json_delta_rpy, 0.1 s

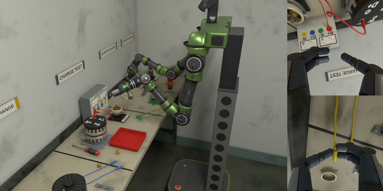R 720 -331 63, 3 0 -100, -92 -39 -3, 5, tips 0 -12 128, 12 10 130, -12 11 130. L 581 330 258, 83 8 -55, 10 95 29, 26, tips 0 22 130, 12 -21 131, -12 -21 130. Base. Camera -121 1607 964, 32 -84 -44, -94 -35 -2

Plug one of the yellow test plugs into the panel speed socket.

{"right": {"position": {"x": -1.0, "y": -0.3, "z": 19.7}, "rotation": {"roll": -0.5, "pitch": -1.8, "yaw": 1.6}, "grip": 0.00}, "left": {"grip": 0.21}}
